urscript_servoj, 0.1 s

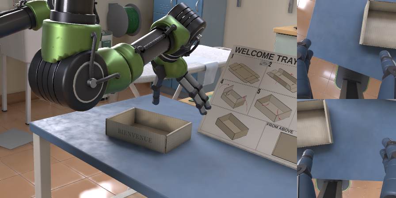R joints 0 -14 121 35 -87 84, 447 -167 162, 38 -8 -92, 3 -99 10, 126, tips 0 -75 146, 12 74 146, -12 74 147. L joints -11 -18 124 28 -77 100, 425 131 162, 36 14 -92, 12 -99 -10, 126, tips 0 75 145, 12 -74 147, -12 -74 147. Torso joints 766. Base. Camera -460 -764 504, 76 58 -30, 62 -78 5
servoj([-0.0041, -0.2481, 2.1033, 0.6182, -1.5242, 1.4581]) # right
rq_move(0) # right
set_thumb([0.000, -0.075, 0.146]) # right
set_index([0.012, 0.074, 0.146]) # right
set_middle([-0.012, 0.074, 0.147]) # right
servoj([-0.1945, -0.3173, 2.1586, 0.4839, -1.3378, 1.7368]) # left
rq_move(0) # left
set_thumb([0.000, 0.075, 0.145]) # left
set_index([0.012, -0.074, 0.147]) # left
set_middle([-0.012, -0.074, 0.147]) # left
set_torso([0.766])
set_base([0.000, 0.000, 0.0000])

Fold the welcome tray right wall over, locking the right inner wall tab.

halt
